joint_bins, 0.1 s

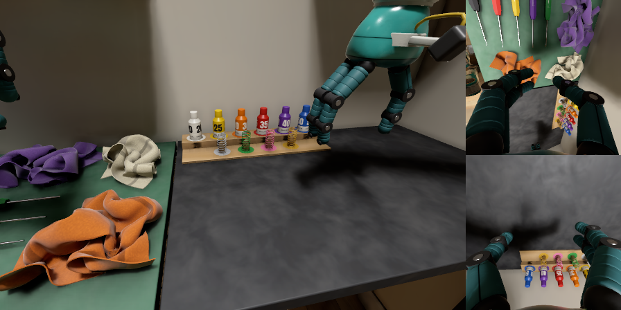R joints 74 82 -53 124 85 -85 -29, 425 -269 123, 9 1 -100, 1 100 1, 100, tips 0 -59 146, 12 58 147, -12 58 147. L joints 115 73 -88 132 -101 73 84, 445 160 183, 34 -2 -94, 94 -6 34, 30, tips 0 24 145, 12 -24 146, -12 -23 146. Torso joints 430. Base. Head -14 29. Camera 191 -22 232, 85 -22 -48, -25 -97 0

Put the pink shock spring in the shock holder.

126 134 130 131 131 130 126 202 128 128 128 128 128 128 128 128 128 128 128 128 128 128 128 128 60 128 128 128 128 128 128 128 128 128 128 128 128 128 128 128
